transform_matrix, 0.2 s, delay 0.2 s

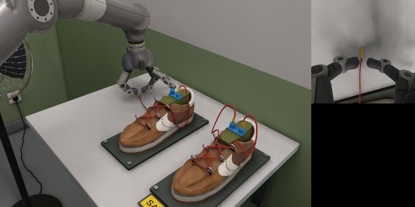R 805 -12 25, 4 -5 -100, 75 -66 6, 14, tips 0 -20 158, 30 125 157, 0 17 161, -30 124 157. Camera 36 -491 551, 74 40 -54, 48 -87 3
matrix: 0.658 0.752 0.041 0.805 0.753 -0.657 -0.045 -0.012 -0.007 0.061 -0.998 0.025; gripper: 0.014; thumb: 0.000 -0.020 0.158; index: 0.030 0.125 0.157; middle: 0.000 0.017 0.161; ring: -0.030 0.124 0.157

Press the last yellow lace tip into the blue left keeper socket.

matrix: 0.673 0.739 0.033 0.805 0.739 -0.672 -0.036 -0.013 -0.005 0.049 -0.999 0.019; thumb: 0.000 -0.021 0.158
